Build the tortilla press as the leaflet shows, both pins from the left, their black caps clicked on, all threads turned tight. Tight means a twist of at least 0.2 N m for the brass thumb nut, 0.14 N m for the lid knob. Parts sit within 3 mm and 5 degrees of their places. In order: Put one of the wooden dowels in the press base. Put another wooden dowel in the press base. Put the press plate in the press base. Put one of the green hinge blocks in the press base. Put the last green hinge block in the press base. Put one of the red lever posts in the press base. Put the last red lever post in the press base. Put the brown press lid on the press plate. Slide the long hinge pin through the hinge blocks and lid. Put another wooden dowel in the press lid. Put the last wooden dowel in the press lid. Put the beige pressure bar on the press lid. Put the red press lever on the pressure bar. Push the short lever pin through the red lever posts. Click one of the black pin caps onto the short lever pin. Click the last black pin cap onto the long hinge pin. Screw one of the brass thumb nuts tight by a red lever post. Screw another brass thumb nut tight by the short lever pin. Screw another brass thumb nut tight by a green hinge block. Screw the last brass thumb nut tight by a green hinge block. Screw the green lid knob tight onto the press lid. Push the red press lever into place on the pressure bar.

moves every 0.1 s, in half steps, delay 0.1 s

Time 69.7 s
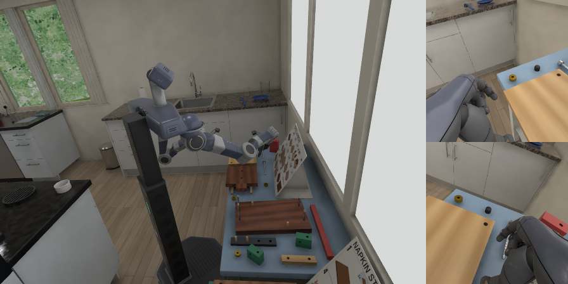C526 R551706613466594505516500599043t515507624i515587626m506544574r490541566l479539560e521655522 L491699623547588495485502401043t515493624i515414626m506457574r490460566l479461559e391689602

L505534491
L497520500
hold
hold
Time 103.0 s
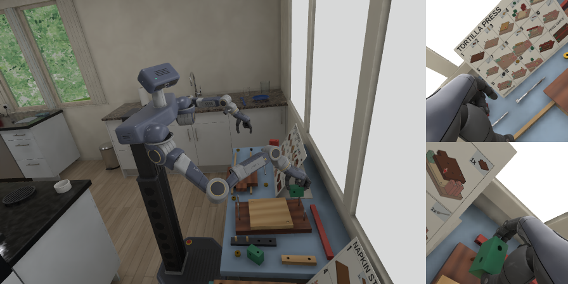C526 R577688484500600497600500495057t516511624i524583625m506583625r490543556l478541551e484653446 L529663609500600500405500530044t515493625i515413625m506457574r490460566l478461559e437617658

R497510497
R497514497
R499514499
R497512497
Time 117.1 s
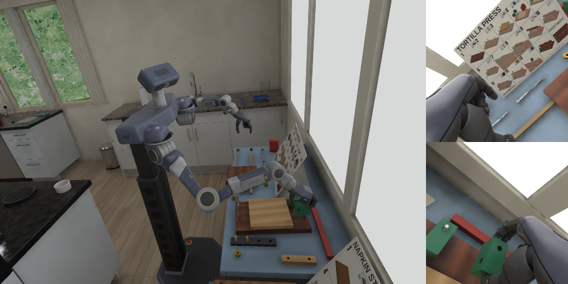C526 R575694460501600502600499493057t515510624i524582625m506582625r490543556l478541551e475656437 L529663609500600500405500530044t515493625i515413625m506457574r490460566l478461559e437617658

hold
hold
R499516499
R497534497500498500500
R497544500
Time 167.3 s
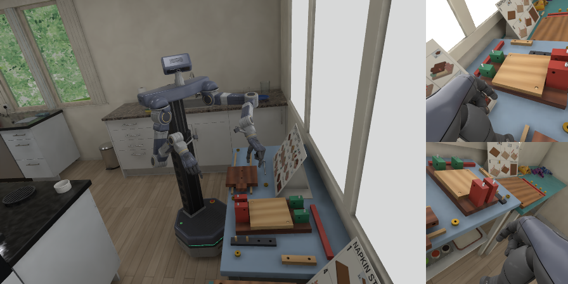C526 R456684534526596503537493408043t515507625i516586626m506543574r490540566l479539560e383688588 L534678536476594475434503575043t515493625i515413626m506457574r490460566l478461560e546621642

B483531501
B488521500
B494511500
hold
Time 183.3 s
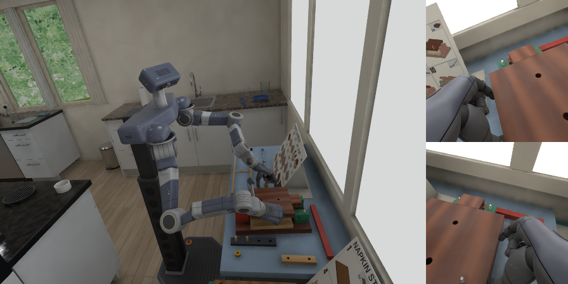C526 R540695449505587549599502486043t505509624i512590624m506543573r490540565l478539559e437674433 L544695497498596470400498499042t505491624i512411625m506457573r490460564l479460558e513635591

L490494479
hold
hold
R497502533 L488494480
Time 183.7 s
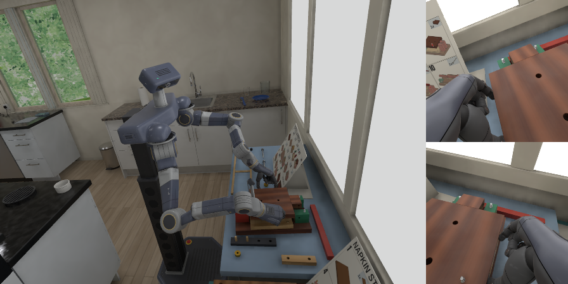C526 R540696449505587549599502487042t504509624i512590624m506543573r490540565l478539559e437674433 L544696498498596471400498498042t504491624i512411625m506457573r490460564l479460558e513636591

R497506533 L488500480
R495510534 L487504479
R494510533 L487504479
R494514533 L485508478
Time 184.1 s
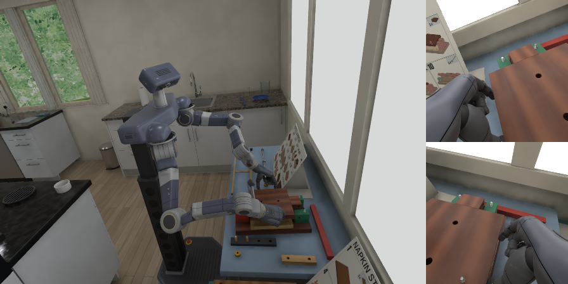C526 R540698450504587549599502487042t504509624i512590624m506543573r490540565l478539559e437675434 L544698498498596471400498498042t504491624i512411625m506457573r490460564l479460558e513637591

R494518533 L484512479e500506489
R491520533506492500500e497504506 L484514479
R491520533 L484514479
R494518533 L487512479
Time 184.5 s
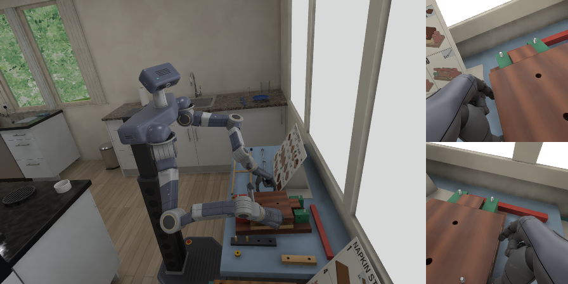C526 R539702450504587549599502487043t505509624i512590624m506543573r490540565l478539559e435676436 L543702498498596471400498498042t504491624i512411625m506457573r490460564l479460558e512638590

R494516533 L487510479
R494508533 L487504479
R495504531 L488500480
R499502521503490500500 L494498486496510499500
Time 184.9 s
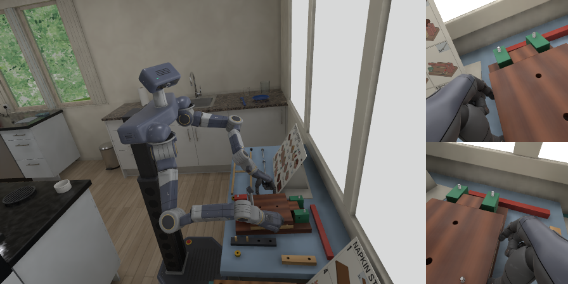C526 R539706450504587550599502487043t505509624i512590624m506543573r490540565l478539559e434677437 L542706498498596471400498498042t504491624i512411625m506457573r490460564l479460558e512640590

R500502508503488500500 L498498493497512500500
R501502501501488501500 L500498497500512500500
R501504496499492501500m500500499 L503500500500510500500
Rt505500500 L501500499
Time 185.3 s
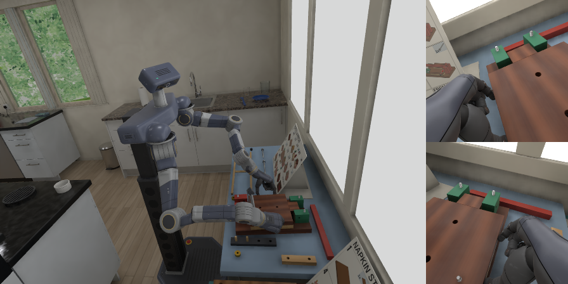C526 R539707448502587550600502491044t510507624i513588625m506543573r490540565l478539559e436676436 L542707498497596471400498503042t509492624i513413625m506457573r490460564l479460558e512640591

R497500503 L499500499t504499500
L497498497500502500500
L497498497
Rt502501500i500499500
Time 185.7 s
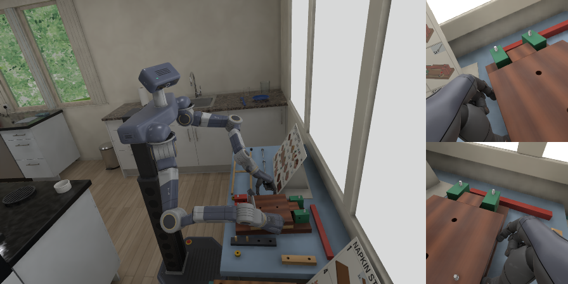C526 R539707448501587549600503493043t513507624i515586625m506543572r490540565l478539559e437675435 L543707499496596472400498506043t512493624i514414625m506457573r490460564l479460558e512640592

R499498507 L499498499
R500500508 L499498501
hold
L499498501
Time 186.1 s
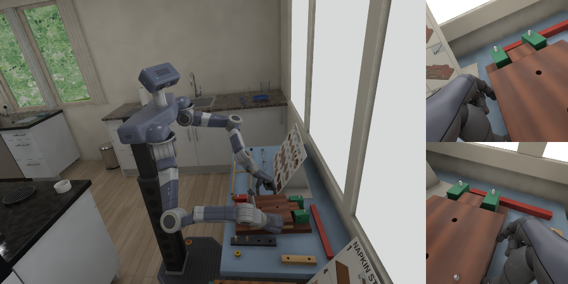C526 R540707448501587549600503493043t513506624i514586625m506543572r490540565l478539559e437675435 L543707499496596472400498506042t513493624i514414625m506457573r490460564l479460558e512640592

R497498500 L499498507
R497494492 L499494513i501500500
R497486486m500500501 L499486518e502488516
R497474486t501500500i501501500m500500502r500500502l500500501 L500476520t501501500i500499500m500500502r500500502l500500501e503482517
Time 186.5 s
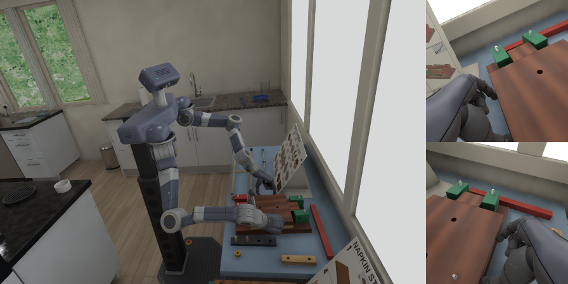C526 R540707447501587549600503493042t514507624i514585625m506543572r490540565l478539559e437675435 L543707500496596471400498506042t514492624i515414626m506457573r490460564l479460558e511640593

R497460492 L499462516e505478515
R497450497r500500501 L497450509e506474511
R497450500 L499448504e506474506
R497454500 L499454501e504478504
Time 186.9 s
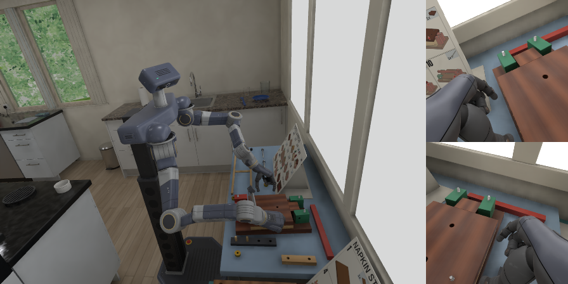C526 R539700444501587549600503493043t515507624i515586625m506543574r490540566l478539560e438673432 L543699503496596471400498506043t515493624i515413626m506457575r490460566l478461559e512635597

R499472501 L499474501e503486503
hold
L497498503
hold
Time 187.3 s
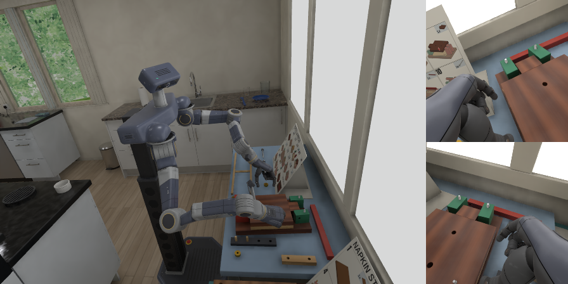C526 R539694444501587549600503493043t515507624i515586625m506543574r490540566l478539560e438671430 L543693503496596471400498506043t515493624i515413626m506457575r490460566l478461559e513632597

R497498503
hold
R497496503
R499496504
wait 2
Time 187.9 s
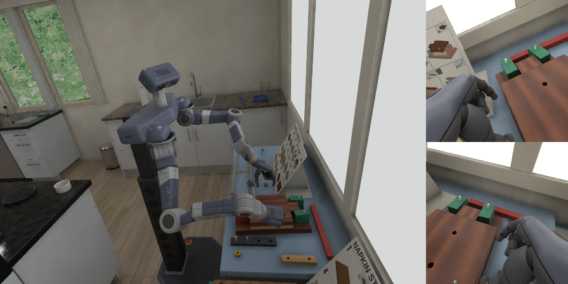C526 R539693444501587549600503493043t515507624i515586625m506543574r490540566l478539560e438671430 L543693503496596471400498506043t515493624i515413626m506457575r490460566l478461559e513632597

R497498503
hold
R499494516497500497500t500505500i500494500 L498496514
R502484535494502492500 L494490536501502499500
R504472562487506485500t500505500i500494500e492514514 L490482562504504498500
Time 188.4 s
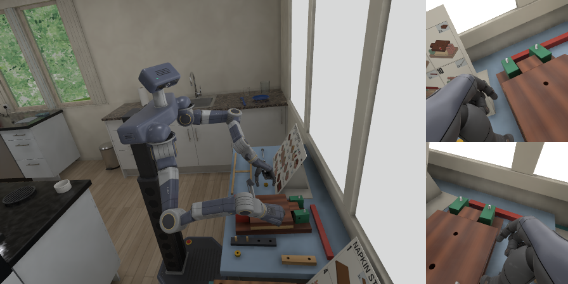C526 R540692448503588548600500493037t515510624i515582625m506543574r490540566l478539560e438672431 L543692506496596472400498507043t515493624i515413626m506457575r490460566l478461559e512632601

R508462585481508479500t500504500i500495500 L485474585507506498500e483472573
R509458597478510476500t500503500i500495500 L481472598507506498500e474470586
R511458604478510474500t500503500i500495500 L483472602507506498500e465466589
R512468606478510474500t500504500i500496500 L483472602507506498500e457466586
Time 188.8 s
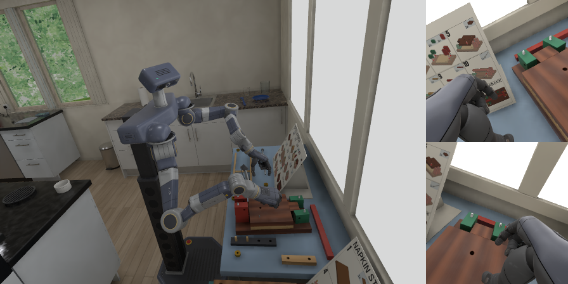C526 R543685464519592535598485488031t515514624i515577625m506543574r490540566l478539560e437675435 L540687523497597476401499510043t515493624i515413626m506457575r490460566l478461559e509627614

R512484606478512474500t500504500i500496500 L483470599508506500500e451460583
R512506603477512472500t500504500i500496500 L483472599508506500500e443458581
R512530597478510474500t500504500i500496500 L483472599507506498500e434458581
R511548593480510475500t500504500i500496500 L481472601507506498500e423458575
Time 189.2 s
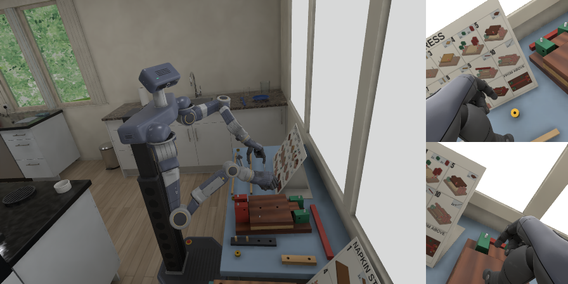C526 R547684486539590517592463484025t515518624i516572625m506543574r490540566l478539560e440682447 L537681545497598482401500515043t515493624i515413626m506457575r490460566l478460559e498619633

R509562586478510476500t500504500i500496500 L481470601510506498500e418456566
R509568583480510478500t500504500 L483470599510506498500e412450557
R510570582480508478500t500504500i500496500 L484470598507506498500e404454552
R510566576481508479500t499504500i499496500 L484472598507506498500e401452541
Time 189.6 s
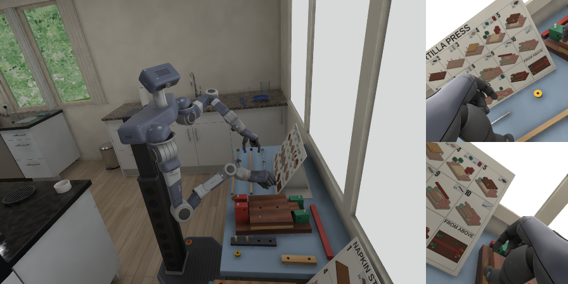C526 R550697505554584501583447485018t515523624i516568625m506543574r490540566l478539560e438689463 L534675568498599488402500519043t515493624i515413626m506457575r490460566l478461559e480609648

R510558565485508481500t499504500i499496500 L484472598507506498500
R518544542490506485500t500504500i500496500 L483472597508506500500
R529532516t500504500i500495500 L481470598510506498500
R534520499500500497500t500504500i500495500 L483472597508506497500e404506514
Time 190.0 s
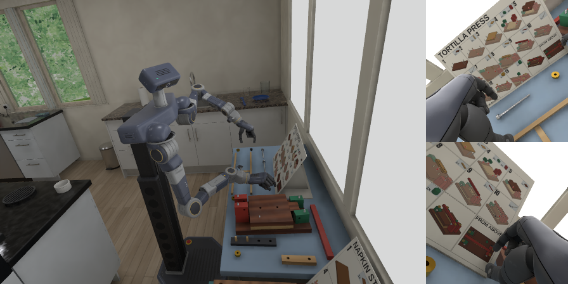C526 R554709517563577489576436488011t515528624i515564625m506543574r490540566l478539560e448688466 L531669590498600494403500523043t515493624i515413626m506457575r490460566l478460559e457600656

R535508492t500504500i500495500 L482472594507506498500e413522511
R535502492t500504500i501495500 L484476581507506498500e429516505
R535500492t500504500i500496500 L489482561506504500500e452506501
R534500491t500504500i500496500 L494490536503504500500e477502498
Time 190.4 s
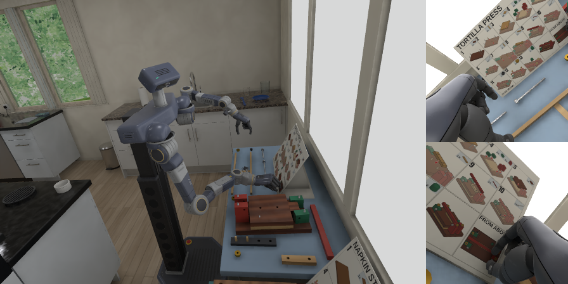C526 R562711516564576489575435487002t515532624i516556625m506543574r490540566l478539560e456685466 L528664610500600498404501527043t515493624i515413626m506457575r490460566l478461559e438601658

R535500492t500504500i500497500 L498494514503502500500e493502499
R535500492t500505500i500497500
R532500492t500505500
R532498492t500505500
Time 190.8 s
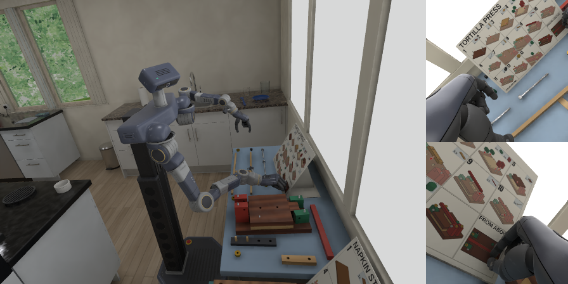C526 R570711515563577490576436487000t515537624i517551625m506543574r490540566l478539560e462682466 L528663613500600500404500528043t515493624i515413626m506457575r490460566l478461559e434602658

R534498494t500505500
R534498494t500502499m500500499
R531498494t500502499i500498500r500500499l501500499
R522494494t500502499
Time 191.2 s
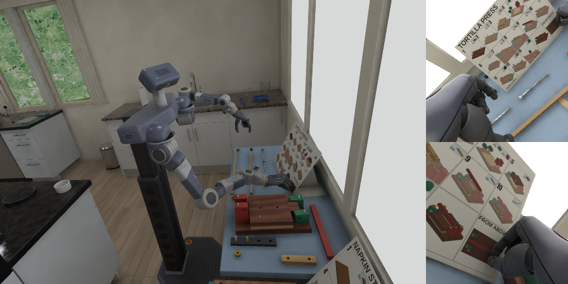C526 R578711514563577490576436488000t515539625i517552625m506543574r490540566l478539560e468679467 L528663613500600500404500528043t515493624i515413626m506457575r490460566l478461559e434602658

R504488496m500500499r500500499
R486480500
R473470502t500503499
R476472502r500500499
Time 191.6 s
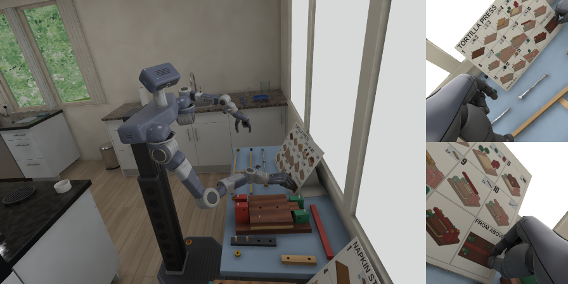C526 R578708513563577490576436487000t515539625i517551626m506543573r490540565l479539559e469678467 L528663613500600500404500528043t515493624i515413626m506457575r490460566l478460559e434602658

R487486499
hold
hold
Rl500501499
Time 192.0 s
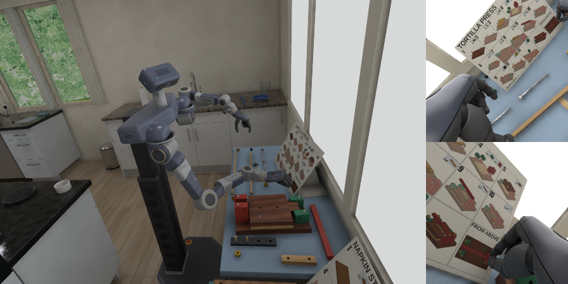C526 R576706514563577490576436487000t515539625i517551626m506543573r490540564l479539559e467679466 L528663613500600500404500528043t515493624i515413626m506457575r490460566l478461559e434602658

hold
hold
R498498496 L496498496
Re506496494
hold
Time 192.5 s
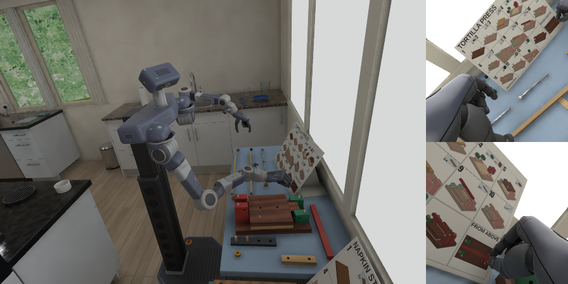C526 R576706513563577490576436487000t515539625i517551626m506543573r490540564l479540558e467679466 L528663613500600500404500528043t515493624i515413626m506457575r490460566l478460559e434602658

R498498496
R497498497
hold
Lt500502500i501497500m500500503
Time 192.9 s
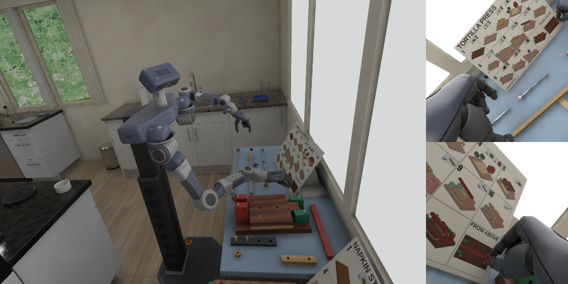C526 R576706513563577490576436487000t515539625i517551626m506543573r490540564l479540558e467679465 L528663613500600500404500528043t515493624i515413626m506457575r490460566l478460559e434602658

Lt500507501i503491501m499496520
Lt500510501i505488501m498475542
Lt500514499i506485498m499451545
Li506490498m500443529
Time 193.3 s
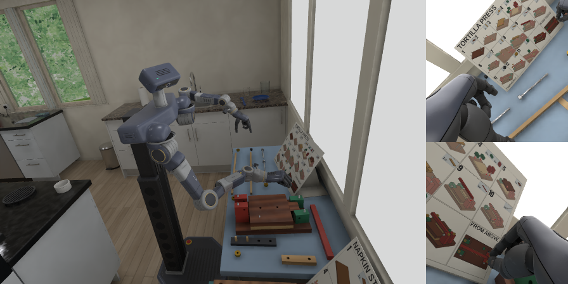C526 R576706513563577490576436487000t515539625i517551626m506543573r490540564l479540558e467679465 L528663613500600500404500528063t515501625i519402626m504445608r490460566l478460559e434602658

Lt500508498m502460509
Lt500505499
Lm501494499
hold
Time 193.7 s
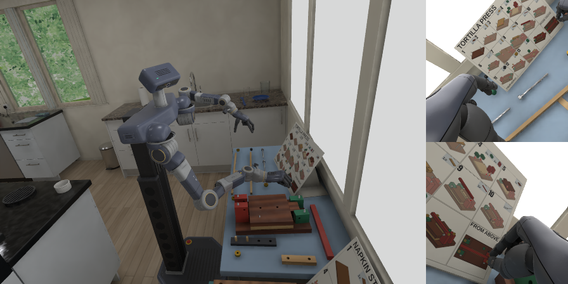C526 R576706513563577490576436487000t515539625i517551626m506543573r490540564l479540558e467679465 L528663613500600500404500528096t515511623i524394624m506395626r490460566l478461559e434602658

R497496497 L500502497t500492501i500504501m500504500
R493476493 L510516490500498500500t500489501i500512501m500512500
R485458483500498503500 L519534483501496499500t500486501i500512501m500512500
R468456458500496511500 L532552475501494499500t500488500i500511500m500512500
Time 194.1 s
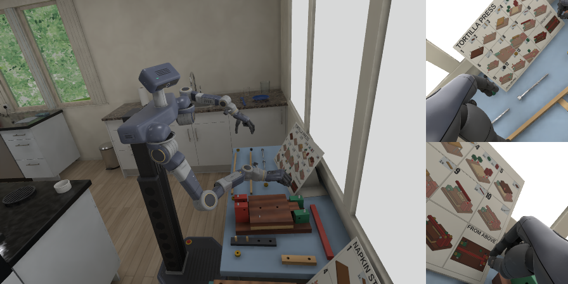C526 R575701512563577490576436488000t515539625i517551626m506543573r490540564l479540558e466680464 L530667611500600500404500527081t515501624i524405626m506404625r490460566l478460559e438603659

R449460435500496517500 L543566469503494497500t500488500i500511500m500512500
R439460422502494518500e435516458 L547574465503494497500t500487500i500511500m500512500e583540499
R436460420502494518500e440510459 L547576465503492497500t500486500i500511500m500512500
R434462421500494520500e444504463 L547576465503492497500t500489500i500511500m500512500
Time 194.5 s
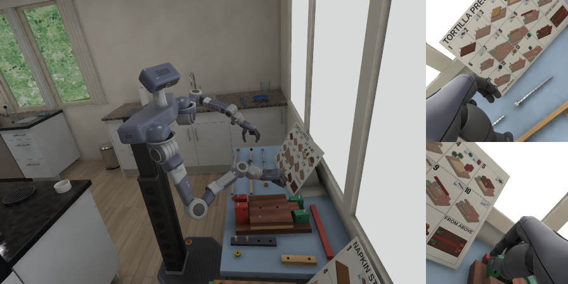C526 R562693497553585493584447490000t515539625i517551626m506543573r490540564l479540558e452683455 L540683604501600501402501522052t515486624i524418626m506419625r490460566l478460559e455611658

R434462424500494520500 L547578465503492497500t500491500i500512500m500512500
R436462422500494520500 L549578466503492497500t500491500i500512500m500511500
R436464422499494521500 L547576468503492497500t500501500i500501500m500501500r500500499
R436464420499494521500e473480450 L542570471501494496500t500499500i500501500m500501500
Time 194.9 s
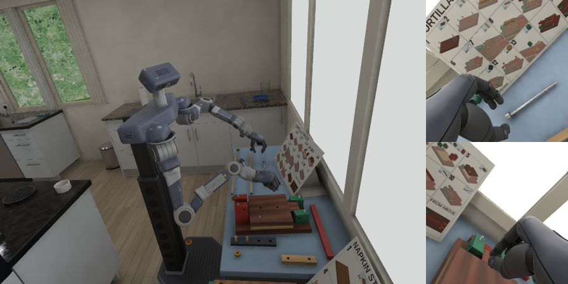C526 R550685482542591495590458494000t515539625i517551626m506543573r490540564l479540558e443684451 L550698598502600503401502517030t515476625i524431626m506431626r490460566l478460559e466624655

R434464421501492523500 L532562475501494496500i500502500m500501500r500501500
R434462421502492521500 L517550485t500498500r500500499
R434462421502494521500 L506538494e512522487
R434462421499494521500 L500520500t500498500i500502500r500499500e507510493
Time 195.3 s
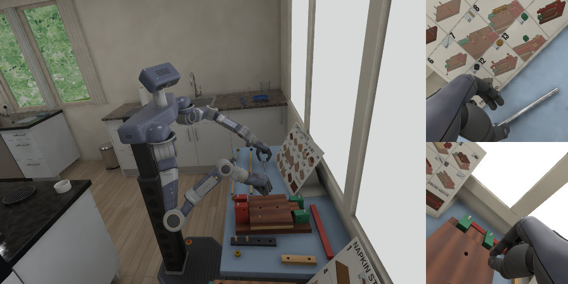C526 R535678466529596498596471499000t515539625i517551626m506543573r490540564l479540558e436679441 L556711594504600504401503513029t515476625i524432626m506432626r490460565l478461559e474637649

R434464421499494521500 Lt500498500m500501500
R436464420501494523500 Lt500497500r500500501
R437462421502494521500 Lm500501500
R439464422500496520500e476452452
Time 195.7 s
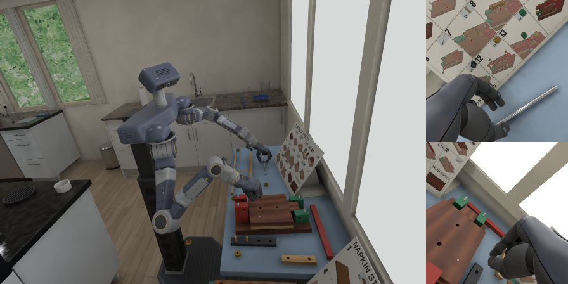C526 R521670449514599499599486503000t515539625i517551626m506543573r490540564l479540558e430672430 L556713594504600504401503513025t515474625i524434626m506433626r490460566l478460559e474638648

R442466428500496520500
R453472442502496516500
R466480460500496511500
R483490481
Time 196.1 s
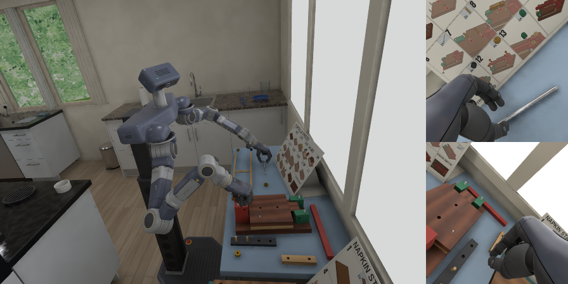C526 R509663436502600500600498507000t515539625i517551626m506543573r490540564l479540558e425663422 L556713593504600504401504513024t515473625i524434626m506433626r490460566l478460559e474638648

R494496494500500503500
hold
hold
hold
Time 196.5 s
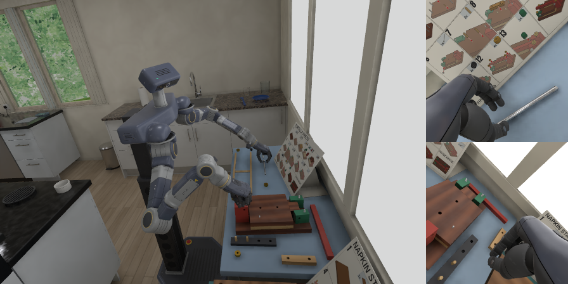C526 R508663434500600500600500507000t515539625i517551626m506543573r490540564l479540558e425662421 L556713594504600504401503513024t515473625i524434626m506433626r490460566l478460559e474638648

hold
R499500501 L499498501
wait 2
L499500501
hold
L499502501
L497514500
L497528500t500495500i500506500m500505500
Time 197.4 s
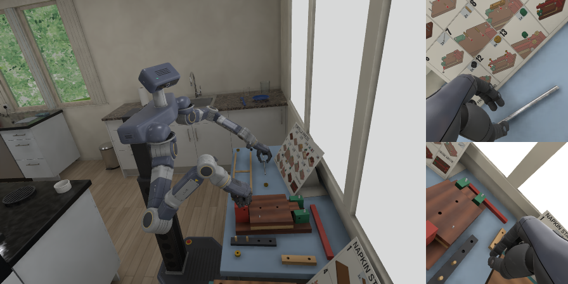C526 R508663434500600500600500507000t515539625i517551626m506543573r490540564l479540558e425662421 L557713594504600504401504513024t515473625i524434626m506433626r490460566l478460559e474638648

L497534500
L497532500t500495500i500507500m500506500
L497518500t500495500i500507500m500506500
Lt500495500i500507500m500506500
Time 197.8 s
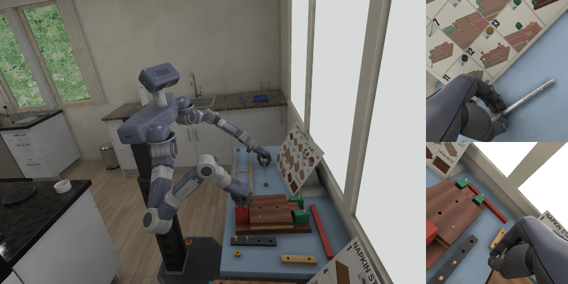C526 R508663434500600500600500507000t515539625i517551626m506543573r490540564l479540558e425662421 L556720594504600504401504513014t515468625i524441626m506439626r490460566l478461559e474643647

Lt500495500i500507500m500506500
Lt500493499i500502499m500506499
Lt500498499m500506500
Lt501492498i499505498m500502499
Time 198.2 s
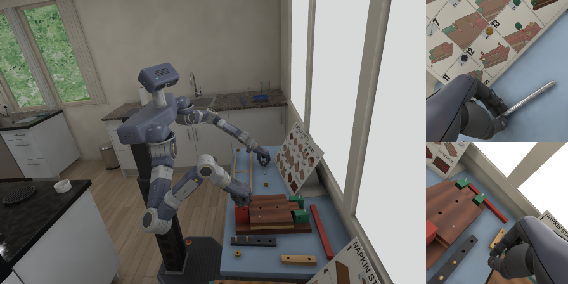C526 R508663434500600500600500507000t515539625i517551626m506543573r490540564l479540558e425662421 L556720594504600504401503513005t515466625i524446626m506446626r490460566l478461559e474643647

Lt501487496i498508498m500503498r500500497l501500498
Lt502481494i498510497m500504496
Lr500500497l501500497
Lm499505497r500500497
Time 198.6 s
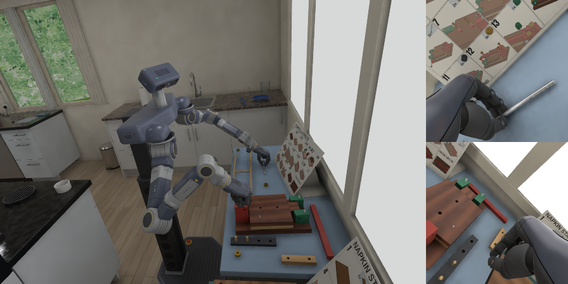C526 R508663434500600500600500507000t515539625i517551626m506543573r490540564l479540558e425662421 L556720594504600504401503513003t515465625i524447626m506447625r490460563l479460557e474643646

Ll500500498
L499502501r500500497l500500498
L499494501
L499486501m500505498r500499497l500499498
